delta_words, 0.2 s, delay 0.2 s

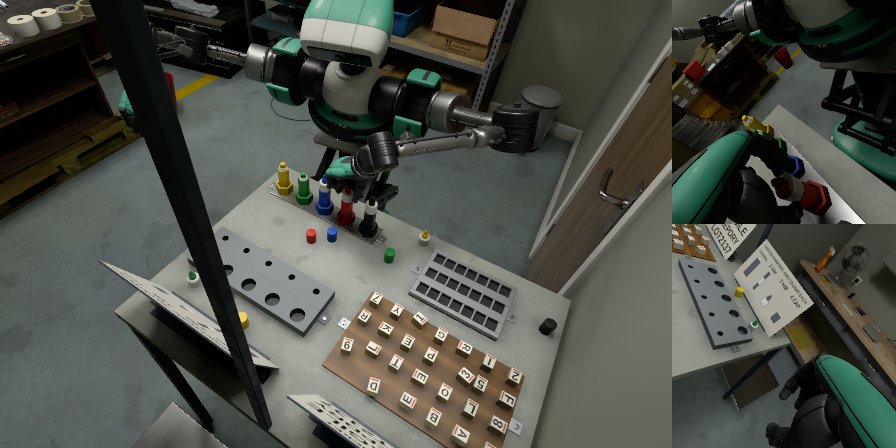R -409 576 787, 0 100 0, 0 0 -100, 17, tips 15 24 124, 15 69 125, 6 43 74, -10 40 66, -22 39 60. L 51 672 705, 1 100 0, 66 -1 -75, 36, tips 15 -22 124, 24 -73 125, 6 -72 125, -10 -39 64, -22 -40 58. Base. Camera 1639, 2 75 67, 100 -3 0

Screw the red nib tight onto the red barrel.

R right 0 tipaway 0 open 1t500500500i500500500m500500500r500500500l500500500 L up 1 ccw 50 open 1t499500500i500500500m500500500r500499502l501501502 B500500500
